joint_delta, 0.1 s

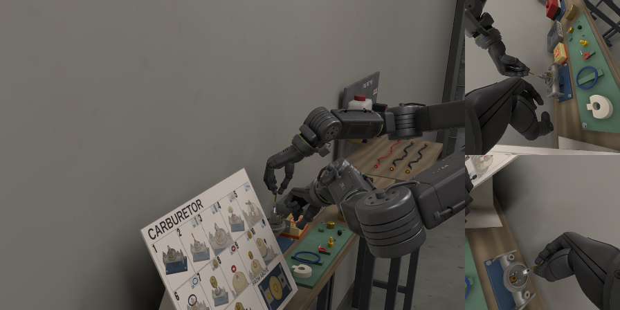R joints 68 24 -75 91 46 -64 38, 592 -2 154, 5 0 -100, 87 49 4, 1, tips 13 32 104, 18 46 105, 3 45 105, -11 40 103, -23 41 92. L joints 55 56 -76 124 28 -48 16, 498 128 127, 44 13 -89, -52 84 -14, 6, tips 14 -25 91, 15 -52 91, 5 -37 62, -8 -34 55, -18 -33 50. Torso joints 856. Base. Camera 95 1419 661, 39 -88 -27, -91 -42 5

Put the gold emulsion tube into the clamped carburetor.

R499494497490497509492499t500502499i500499500m500498499r500500500l500500500 L500500500500500500500501t500500500i500500500m500500500r500499500l500500500 B500500500
